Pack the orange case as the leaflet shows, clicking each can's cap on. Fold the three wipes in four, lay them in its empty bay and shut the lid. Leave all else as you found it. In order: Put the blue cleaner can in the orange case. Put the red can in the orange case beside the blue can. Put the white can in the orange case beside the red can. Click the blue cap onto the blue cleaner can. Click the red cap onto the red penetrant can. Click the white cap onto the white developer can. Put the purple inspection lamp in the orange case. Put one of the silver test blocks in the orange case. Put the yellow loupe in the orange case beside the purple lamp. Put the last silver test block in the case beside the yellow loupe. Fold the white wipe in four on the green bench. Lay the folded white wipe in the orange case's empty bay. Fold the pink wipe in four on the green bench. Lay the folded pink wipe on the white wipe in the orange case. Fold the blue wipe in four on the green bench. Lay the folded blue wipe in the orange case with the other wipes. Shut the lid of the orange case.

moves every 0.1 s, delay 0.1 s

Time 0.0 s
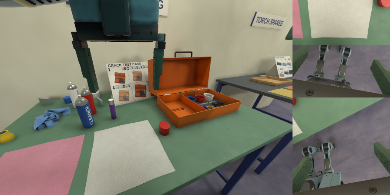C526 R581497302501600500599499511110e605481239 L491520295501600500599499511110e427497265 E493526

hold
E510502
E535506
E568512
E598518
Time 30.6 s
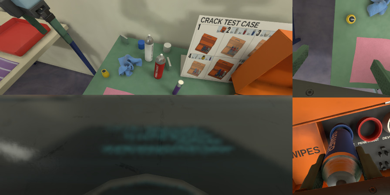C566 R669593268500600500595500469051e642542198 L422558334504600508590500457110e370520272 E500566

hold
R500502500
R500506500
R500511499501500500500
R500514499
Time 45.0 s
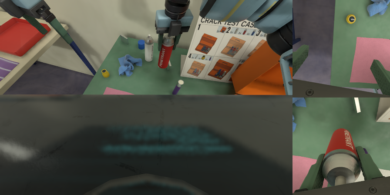C566 R527574339500600500600500508051e593533304 L422559334504600508590499457110e370521273 E500566

R528483478500502499500
R535491475500503499500
R538497473500504500500
R539500473500504500500
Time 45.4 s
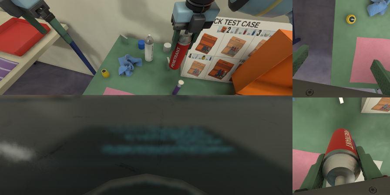C566 R540569328500600501600500503051e607531296 L422558334504600508590499457110e370520272 E500566

R539500473499504500500
R539500472499505500500
R539500472500504500500e536500466
R539500472500504500500
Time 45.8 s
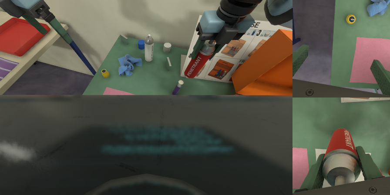C566 R555569317500600501600500498051e619533287 L422558334504600508590499457110e370520272 E500566

R539499472499504500500
R539500473499504499500
R539500474500504499500
R540501474500504499500
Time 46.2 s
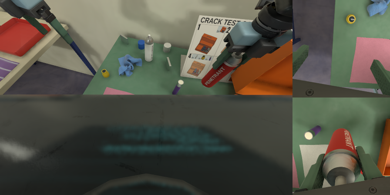C566 R571569305500600501600500492051e633534270 L422559334504600508590499457110e370521272 E500566

R540503474500504500500
R540503474499504500500
R540504474499504500500
R540503475500504499500
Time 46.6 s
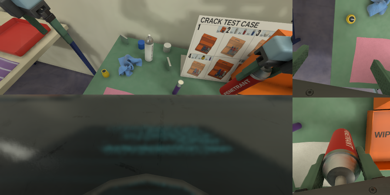C566 R591571292499600500599501485051e645537242 L422559334504600508590499457110e370521273 E500566

R540503475500504499500
R540503475500504499500
R540503475500504500500e498506448
R540503475499504500500
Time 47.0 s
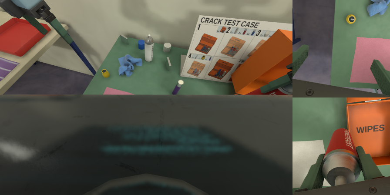C566 R608572281500600501598500480051e646538218 L422559334504600508590499457110e370521273 E500566

R539503476499504500500
R539504475500504500500e488495452
R539504475500504500500e485486452
R540503475500504499500e484487459
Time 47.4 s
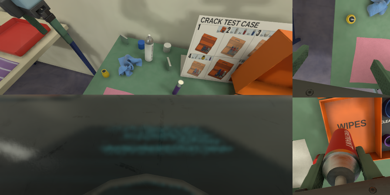C566 R623574270499600500597501475051e643539202 L422558334504600508590499457110e370521272 E500566

R540503476500503499500e484487465
R540504477500503500500e485489471
R540504479e487494477
R541504481e491499485
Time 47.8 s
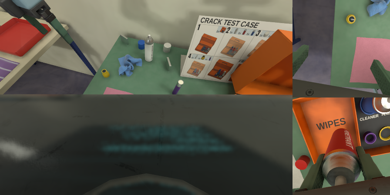C566 R642576259499600501595501470051e635533184 L422559334504600508590499457110e370521273 E500566

R541504482e494502491
R541504482e495501492
R541505482e497501496
R540504484e500502500
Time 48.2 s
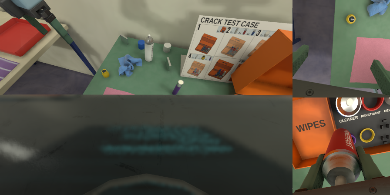C566 R660578250499600501595501470051e632533180 L422559334504600508590499457110e370521273 E500566

R538504491
R535505500
R530505510
R526505519
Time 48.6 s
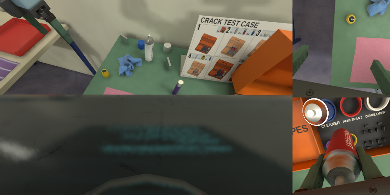C566 R674580248499600501595501470051e634534182 L422558334504600508590500457110e370521273 E500566

R525505523
R524505523
R520508520
R515512517
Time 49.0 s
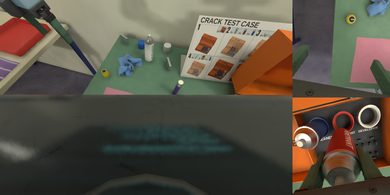C566 R686584257500600501595501470051e641534196 L422559334504600508590500457110e370521272 E500566

R509517512
R504520508
R502517505
R500512503e502505504
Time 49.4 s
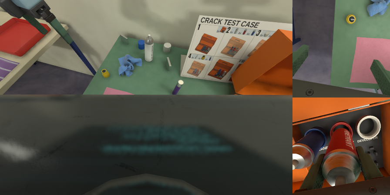C566 R689591261500600501595500470051e642535201 L422559334504600508590500457110e370521273 E500566

R500506502
hold
hold
R499499499
hold
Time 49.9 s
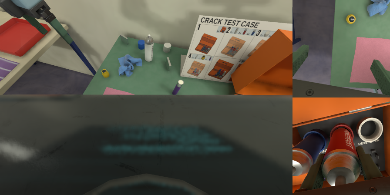C566 R689593261500600501595500470051e642536201 L422558334504600508590500457110e370521273 E500566

R500500500
R500502500
R500505500499500500500
R500509500
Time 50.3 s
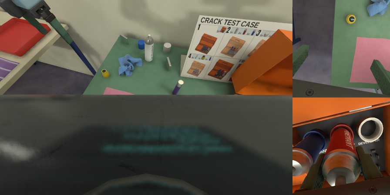C566 R689594261500600500595500470051e643536201 L422558334504600508590500457110e370521273 E500566

R500512501
R500512501
R500512500
R500512500
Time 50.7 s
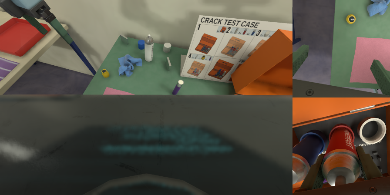C566 R689599261500600500595500470051e643536202 L422558334504600508590500457110e370521273 E500566

R499512500
R499510500500500501500
R500507500
hold
